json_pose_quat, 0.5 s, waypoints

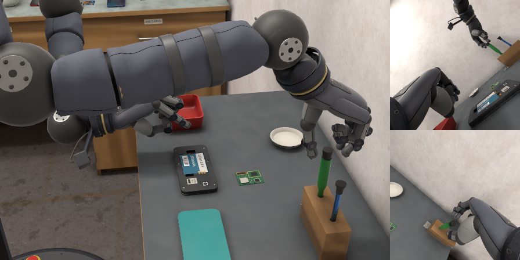R 666 -229 1037, 0 0 -100, 95 32 0, 36, tips 15 21 124, 23 72 126, 6 72 125, -10 40 66, -21 39 59. L 428 -50 955, 84 25 -49, -51 3 -86, 0, tips 21 -44 80, 18 -48 125, 6 -43 74, -10 -40 67, -22 -39 60. Base. Camera 509 -868 1489, -6 83 -56, 100 7 -1
{"right": {"position": [0.666, -0.229, 1.037], "rotation": [0.002, 0.585, 0.811, 0.002], "gripper": 0.036, "thumb": [0.015, 0.021, 0.124], "index": [0.023, 0.072, 0.126], "middle": [0.006, 0.072, 0.125], "ring": [-0.010, 0.040, 0.066], "little": [-0.021, 0.039, 0.059]}, "left": {"position": [0.428, -0.050, 0.955], "rotation": [0.429, -0.644, 0.574, -0.267], "gripper": 0.000, "thumb": [0.021, -0.044, 0.080], "index": [0.018, -0.048, 0.125], "middle": [0.006, -0.043, 0.074], "ring": [-0.010, -0.040, 0.067], "little": [-0.022, -0.039, 0.060]}, "base": [0.000, 0.000, 0.000]}

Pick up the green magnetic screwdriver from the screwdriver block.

{"right": {"position": [0.666, -0.229, 1.016], "rotation": [0.001, 0.585, 0.811, 0.001], "gripper": 0.035, "thumb": [0.015, 0.022, 0.124]}, "left": {"position": [0.429, -0.050, 0.955], "index": [0.017, -0.047, 0.124], "middle": [0.006, -0.043, 0.075]}, "base": [0.001, 0.000, 0.000]}
